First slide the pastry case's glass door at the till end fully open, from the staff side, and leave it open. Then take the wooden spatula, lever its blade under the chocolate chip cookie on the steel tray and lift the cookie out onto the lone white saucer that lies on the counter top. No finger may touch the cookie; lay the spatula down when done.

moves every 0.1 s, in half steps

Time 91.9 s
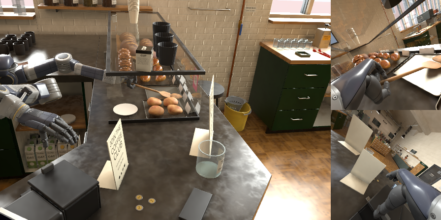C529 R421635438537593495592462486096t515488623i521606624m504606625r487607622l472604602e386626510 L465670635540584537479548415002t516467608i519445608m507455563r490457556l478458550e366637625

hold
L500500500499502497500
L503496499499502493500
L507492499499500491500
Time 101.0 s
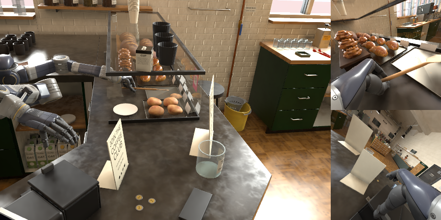C529 R421635438537593495592462486096t515488623i521606624m504606625r487607622l472604602e386626510 L463682641553585503479517404000t514460623i517451624m507456566r490460559l479460553e356645641

Lt503482493m500500497l500499498
Li503518491m500499498r500499499
Ll500499499
Lr499499499l500499499
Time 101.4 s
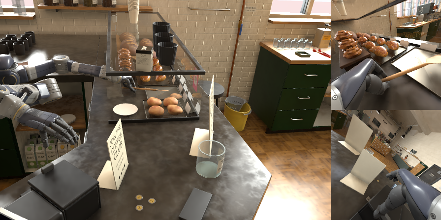C529 R421635438537593495592462486096t515488623i521606624m504606625r487607622l472604602e386626510 L463682641553585503479517404000t514461623i518452624m507455563r490458557l478459552e356645641

Lr499499499
hold
Lr500499499
Lt502489496i501511495
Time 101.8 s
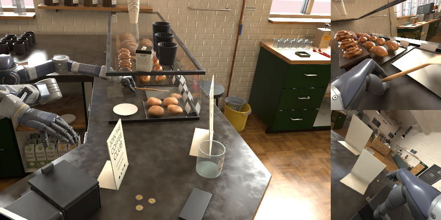C529 R421635438537593495592462486096t515488623i521606624m504606625r487607622l472604602e386626510 L463682641553585503479517404000t514461623i518452624m507455563r490457556l478458551e356645641

Lt500498499i500502499r500501500
Lt500501500i500499500r500501500
Lt500502500i500497500
Lt500504500i499494500m500500501r500500501l500500501
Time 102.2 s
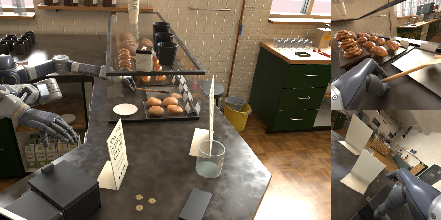C529 R421635438537593495592462486096t515488623i521606624m504606625r487607622l472604602e386626510 L463682641553585503479517404000t514463623i518450624m507455563r490458556l478458551e356645641

Lt501512501i498485501m500501505r500502503l500502504
Lt501514501i497484501m500502507r500501506l500501503
Lt501514501i498489501m500500505r500501504l501501504
Lt501511500i499496500m500500502r500500503
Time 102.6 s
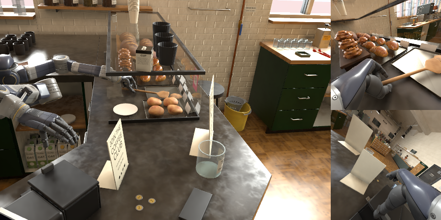C529 R421635438537593495592462486096t515488623i521606624m504606625r487607622l472604602e386626510 L463681641553585503479517404013t516473624i516434625m507457569r490460561l478459554e356645641

Lm500500502r500499504l501502504
Lt499506501m500500502
L494498498503500499500l501501503
L493496497505500498500t498503501m500500502r500500502l500500502
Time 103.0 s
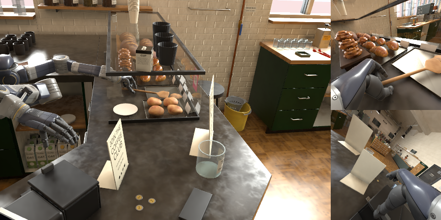C529 R421635438537593495592462486096t515488623i521606624m504606625r487607622l472604602e386626510 L462681641554584504479518404019t517479624i516434625m507456571r490459564l479461558e355645641

L492494499505500498500t498502501m500500502e500490500
L494496499504500500500t498500500r500501501
L496496500t498498500m499500502
Lt498497500
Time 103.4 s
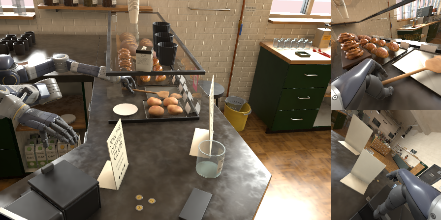C529 R421635438537593495592462486096t515488623i521606624m504606625r487607622l472604602e386626510 L462680641554584506479521404020t515479625i516434625m507457573r490459566l478461560e355644641

Lt498497500
Lt500497500
Lt500497500
Lt501497500
